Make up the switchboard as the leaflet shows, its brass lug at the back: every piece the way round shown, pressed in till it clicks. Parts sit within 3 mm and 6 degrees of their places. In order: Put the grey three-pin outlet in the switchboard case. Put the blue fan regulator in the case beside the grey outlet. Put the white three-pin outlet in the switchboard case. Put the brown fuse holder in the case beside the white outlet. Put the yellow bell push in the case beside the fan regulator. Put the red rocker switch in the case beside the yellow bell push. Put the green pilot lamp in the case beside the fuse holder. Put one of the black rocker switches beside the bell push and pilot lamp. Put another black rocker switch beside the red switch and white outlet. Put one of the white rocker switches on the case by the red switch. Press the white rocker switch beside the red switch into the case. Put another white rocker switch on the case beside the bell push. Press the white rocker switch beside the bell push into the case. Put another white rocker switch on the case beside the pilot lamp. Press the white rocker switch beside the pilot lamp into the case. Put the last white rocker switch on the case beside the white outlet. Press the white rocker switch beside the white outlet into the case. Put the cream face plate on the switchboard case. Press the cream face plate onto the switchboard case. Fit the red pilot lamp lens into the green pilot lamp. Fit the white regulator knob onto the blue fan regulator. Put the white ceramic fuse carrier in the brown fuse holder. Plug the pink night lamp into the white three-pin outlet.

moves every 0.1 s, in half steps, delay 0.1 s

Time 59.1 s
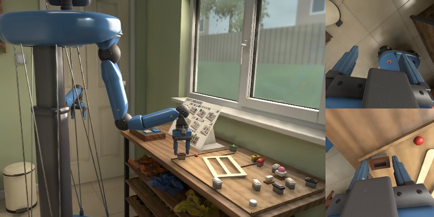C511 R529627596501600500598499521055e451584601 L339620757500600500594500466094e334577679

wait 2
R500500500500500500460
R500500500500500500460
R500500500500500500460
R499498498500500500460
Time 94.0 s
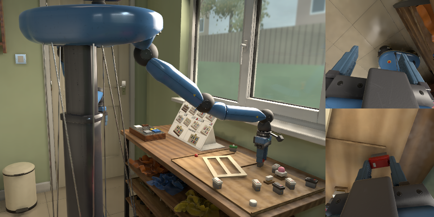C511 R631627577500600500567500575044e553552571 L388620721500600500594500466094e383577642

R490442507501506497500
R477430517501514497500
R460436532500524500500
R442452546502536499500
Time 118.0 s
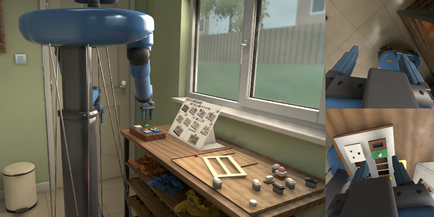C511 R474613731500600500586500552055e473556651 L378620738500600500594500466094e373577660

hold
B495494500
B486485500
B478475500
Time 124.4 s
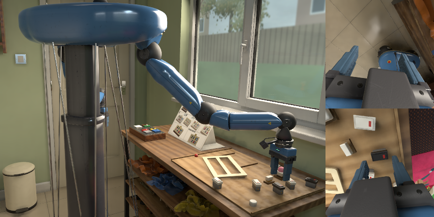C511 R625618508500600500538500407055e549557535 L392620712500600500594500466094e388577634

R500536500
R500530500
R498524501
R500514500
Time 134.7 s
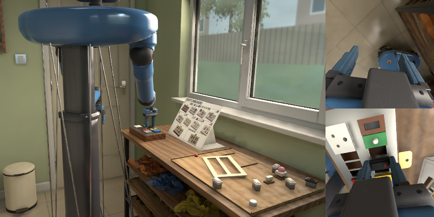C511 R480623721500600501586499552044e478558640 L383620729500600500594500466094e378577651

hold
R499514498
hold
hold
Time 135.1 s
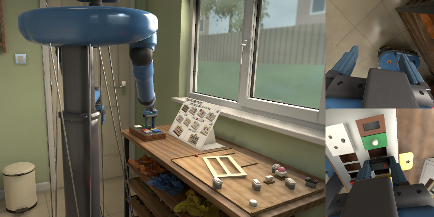C511 R480625721500600501586499552044e478557641 L383620729500600500594500466094e378577651

R499504498
R499500498
R499496498
hold
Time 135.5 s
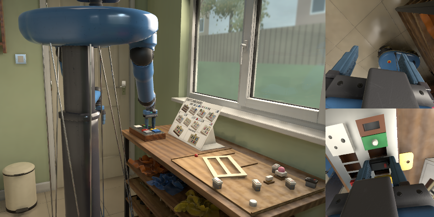C511 R480625721500600501586499552044e478558641 L383620730500600500594500466094e378577651

R499494498
hold
hold
R500494500500500500515
R499494498500500500511
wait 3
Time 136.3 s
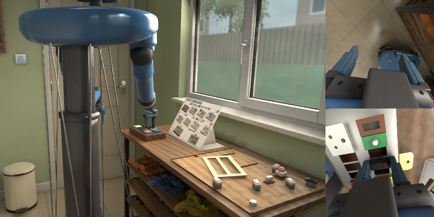C511 R480624721500600501586499552054e478558640 L383620730500600500594500466094e378577651

hold
R500490500
R500472500
R500456500
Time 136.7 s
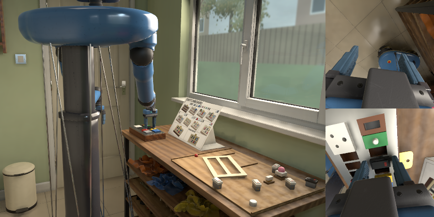C511 R480623721500600501586499552055e478558640 L383620730500600500594500466094e378577651

R501446497
R501456497
R500482500
hold
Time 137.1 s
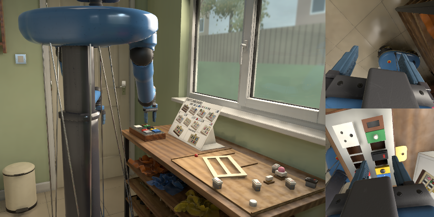C511 R480613720500600501586499552055e478559640 L383620730500600500594500466094e378577651

R500500500
hold
hold
B499499500
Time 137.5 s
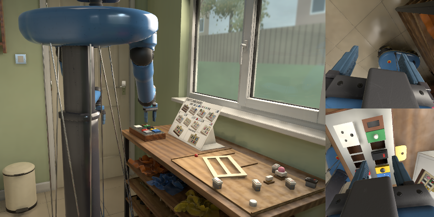C511 R480613721500600501586499552055e478558640 L383620730500600500594500466094e378577651

B495494500
B489488500
B484481500
B479475500
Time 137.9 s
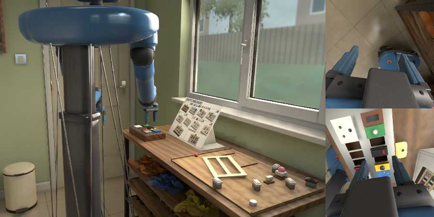C511 R482613717500600501586499552055e480558637 L385621726500600499594500466094e380577648

B474470500
B469466499
B467462499
B465459500
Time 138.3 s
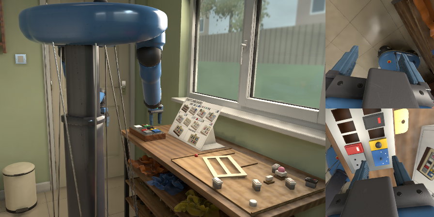C511 R492613700500600501586499552055e488558622 L394620709500600500594500466094e388577633

B463458500
B462457500
B462457500
B463458500
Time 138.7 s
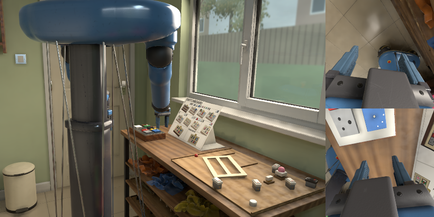C511 R504613678500600501586499552055e500558600 L406620687500600500594500466094e400577612

B465460499
B468463499
B472468500
B476473500
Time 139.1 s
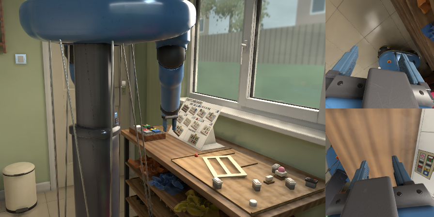C511 R515613657500600501586499552055e512558579 L418620667500600500594500466094e411577591

B480477500
B485483500
B491490500
hold
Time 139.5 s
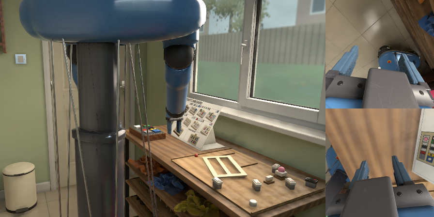C511 R521612647500600501586499552055e518558567 L424620656500600500594500466094e418577579

hold
hold
hold
hold
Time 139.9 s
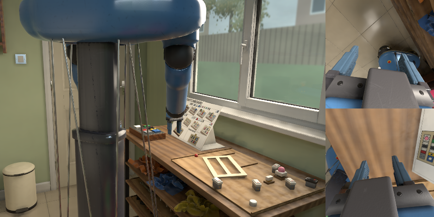C511 R521613647500600501586499552055e519558566 L423621657500600500594500466094e419577578

hold
hold
hold
hold
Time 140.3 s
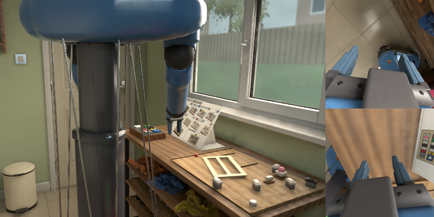C511 R521613647500600501586499552055e519558566 L424620656500600500594500466094e419577578

R524500480500506500500
R552498454500512500500
R570500437500516500500
R577500434500520500500
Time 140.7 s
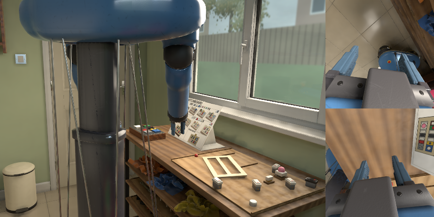C511 R528613641500600501589499546055e521562562 L423621656500600500594500466094e419577578

R581502432500520500500
R579500433500520500500
R579500433500520500500
R578500431500520500500
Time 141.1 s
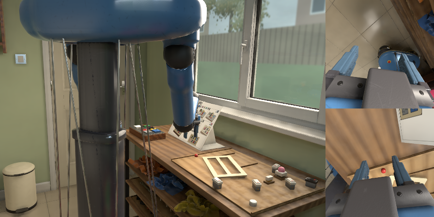C511 R546613626500600502595499532055e528571550 L424620656500600500594500466094e419577578

R580500430500520500500
R581500432499520498500
R579500433499520498500
R579500433502520499500
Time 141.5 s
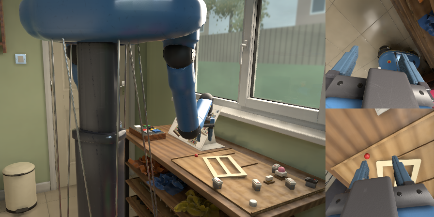C511 R564613610501600503599499517055e533576540 L424620656500600500594500466094e419577578

R579500433502520499500
R579500433499520498500
R581500432499520498500
R581500432499520498500
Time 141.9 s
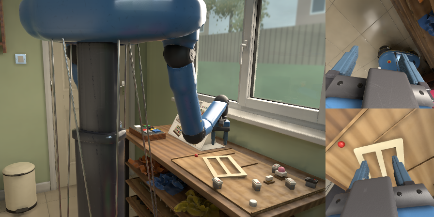C511 R582613596501600504600499501055e537579532 L424620656500600500594500466094e419577578

R581500432499520498500
R579500433499520498500
R578500431498520501500
R578498431498518501500
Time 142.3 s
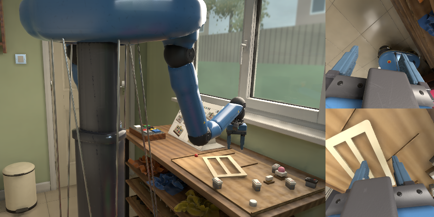C511 R600613580502600503599498486055e543579526 L424620656500600500594500466094e419577578

R579498433498520501500
R579498433498520501500
R581500432497520499500
R579500433497520499500
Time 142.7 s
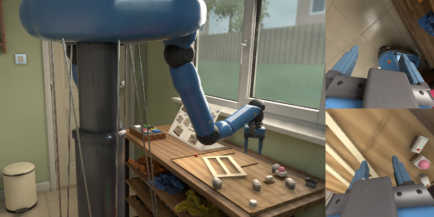C511 R618613565501600502596500471055e551577523 L424620656500600500594500466094e419577578

R578498431498520501500
R578498431498520501500
R579500433498520501500
R579500433500520500500
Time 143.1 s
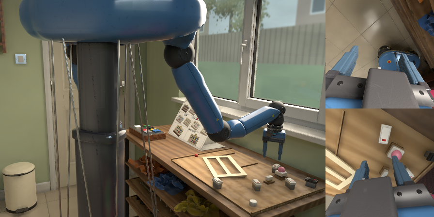C511 R635613550500600500590500457055e562572520 L424620656500600500594500466094e419577578

R579498433500518500500
R577498434500518500500
R575500437499518498500
R568504442499518498500
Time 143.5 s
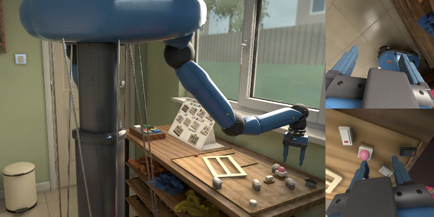C511 R653613535499600501583501444055e574564516 L424620656500600500594500466094e419577578

R557508452499516498500
R542510463499510498500
R524508480499506498500
hold
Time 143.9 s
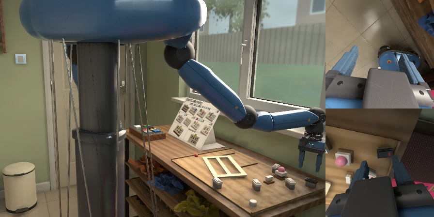C511 R664615525500600500577500436055e585555512 L424620656500600500594500466094e419577578

hold
R498498501
R499502498
R506516493500506500500
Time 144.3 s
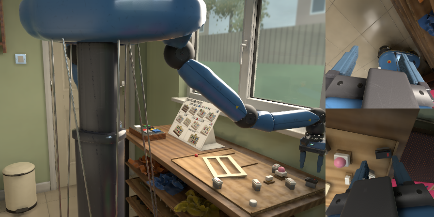C511 R664615525500600500576500435055e585555512 L424620656500600500594500466094e419577578

R511530491499512503500
R510536493500510500500
R505538496
R499536498
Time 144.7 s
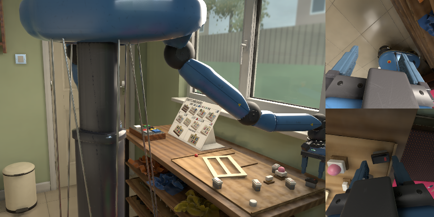C511 R666622523500600500572500431055e588552512 L424620656500600500594500466094e419577578

R500530500500500500500
R500518500
hold
hold
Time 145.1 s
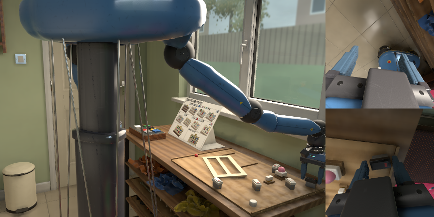C511 R666627523500600500572500431055e590549512 L424620656500600500594500466094e419577578

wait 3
R500500500500500500460
R500500500500500500460
R500498500500500500460
R500498500500500500460
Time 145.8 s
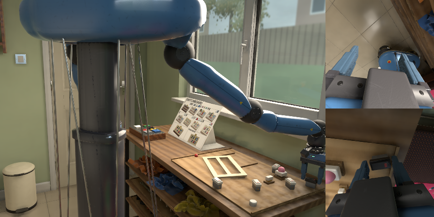C511 R666627523500600500572500431046e590549512 L424620656500600500594500466094e419577578

R500500500500500500490
R500500500500500500490
R498486501500500500490
R498462501
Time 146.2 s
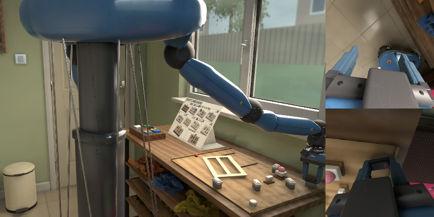C511 R666627523500600500572500431044e590549512 L424620656500600500594500466094e419577578

R492442506500498500500
R479432516500496500500
R463436530500492500500
R446450545499486498500
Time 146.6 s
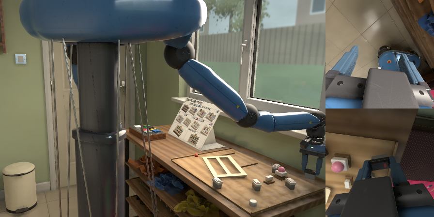C511 R664616525500600500573500432044e585555512 L424620656500600500594500466094e419577578

R431468556501482497500
R425484563502482499500
R423494566502480499500
R421498567501480497500
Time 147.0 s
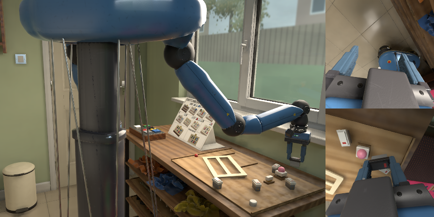C511 R650608537503600501581498441044e573565516 L424620656500600500594500466094e419577578

R419500568501480497500
R419502568501480497500
R419502568503480497500
R419500568503480497500
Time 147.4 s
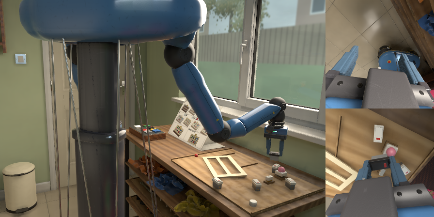C511 R633608552505600502589496454044e560573520 L424620656500600500594500466094e419577578

R421500567503480497500
R421500567504480498500
R421500567504480498500
R421500567504480498500
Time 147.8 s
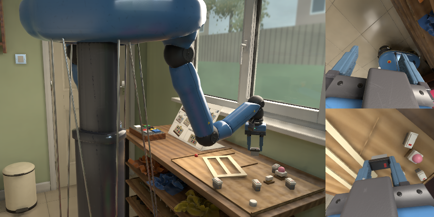C511 R615608567508600505595494468044e549578522 L424620656500600500594500466094e419577578

R419500568502480499500
R419498568503480501500
R420500565501480502500
R420500565501480502500
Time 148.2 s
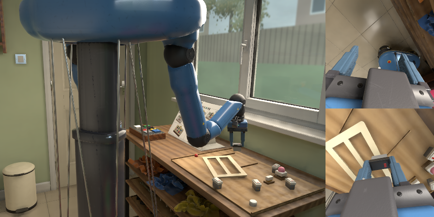C511 R597608582508599508598493483044e541580525 L424620656500600500594500466094e419577578

R420500565501480502500
R419500568501480502500
R419498568501480502500
R418498566499480503500
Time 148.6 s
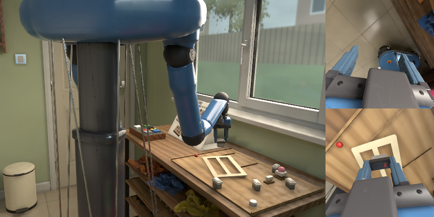C511 R579608597506599509600494498044e536580529 L424620656500600500594500466094e419577578

R420500565499480503500
R420498565499480503500
R420498565497480503500
R420498565496480502500
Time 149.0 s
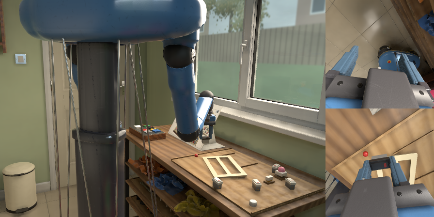C511 R561608612504600508599495514044e531577537 L424620656500600500594500466094e419577578

R420500565496480502500
R420500565495480503500
R419498564495480503500
R418498566496480502500
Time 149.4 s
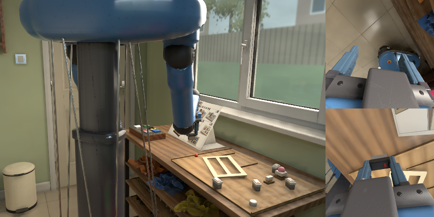C511 R543608626501600504596498529044e527572549 L424620656500600500594500466094e419577578

R420498565498480501500
R420498565498480501500
R426498560498482501500
R437498551498484501500
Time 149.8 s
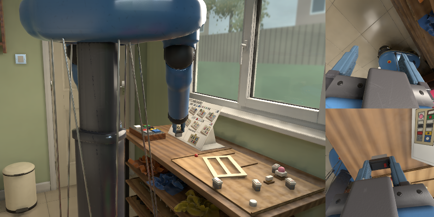C511 R525608641500600501590499544044e520563562 L424620656500600500594500466094e419577578

R457498535498488501500
R481498515
hold
hold
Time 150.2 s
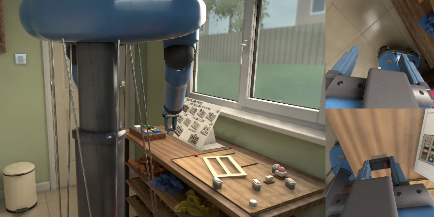C511 R515608649500600499586500551044e516555569 L423620656500600500594500466094e419577578

hold
hold
hold
B503504500
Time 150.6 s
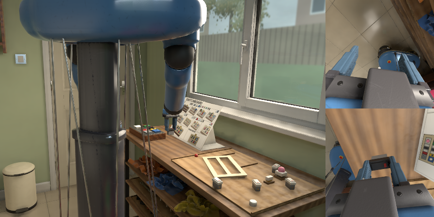C511 R515608649500600499586500551044e516555569 L424620656500600500594500466094e419577578

B507511500
B512520500
B517527500
B522534501
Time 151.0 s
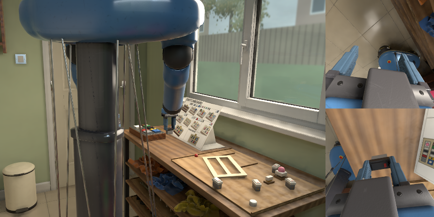C511 R513608652500600500586500551044e513555573 L421620660500600500594500466094e415577582

B525540501
B528544501
B530547501
B531548501
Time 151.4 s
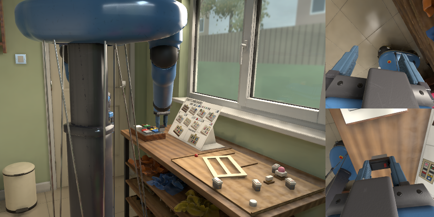C511 R499608669500600499586500552044e500555590 L408620676500600500594500466094e403577598

B531549500
B531549500
B530547501
B527544501
